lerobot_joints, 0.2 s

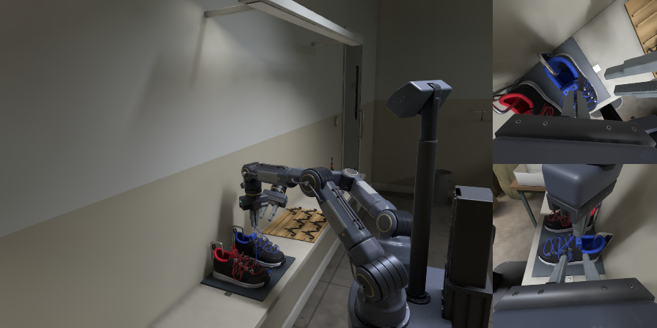R joints 38 60 78 77 -35 66 -66, 566 -87 166, 8 77 -63, 99 1 13, 30. L joints -39 58 -31 46 7 87 -21, 581 -9 164, 0 0 -100, -64 -76 0, 4. Torso joints 471. Base. Camera -37 1133 719, 48 -85 -23, -87 -48 -4
{"right_j1.pos": 38.5, "right_j2.pos": 60.3, "right_j3.pos": 78.3, "right_j4.pos": 77.4, "right_j5.pos": -34.5, "right_j6.pos": 66.0, "right_j7.pos": -66.2, "right_grip.pos": 27, "left_j1.pos": -38.8, "left_j2.pos": 57.9, "left_j3.pos": -30.9, "left_j4.pos": 45.8, "left_j5.pos": 7.1, "left_j6.pos": 87.3, "left_j7.pos": -21.2, "left_grip.pos": 4, "t1.pos": 470.7, "forward.pos": 0.0, "left.pos": 0.0, "turn_left.pos": 0.0}

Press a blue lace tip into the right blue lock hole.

{"right_j1.pos": 37.8, "right_j2.pos": 61.2, "right_j3.pos": 78.9, "right_j4.pos": 77.2, "right_j5.pos": -36.2, "right_j6.pos": 65.9, "right_j7.pos": -65.3, "right_grip.pos": 27, "left_j1.pos": -38.3, "left_j2.pos": 58.5, "left_j3.pos": -30.8, "left_j4.pos": 45.5, "left_j5.pos": 7.2, "left_j6.pos": 87.0, "left_j7.pos": -21.3, "left_grip.pos": 0, "t1.pos": 471.7, "forward.pos": 0.0, "left.pos": 0.1, "turn_left.pos": 0.0}
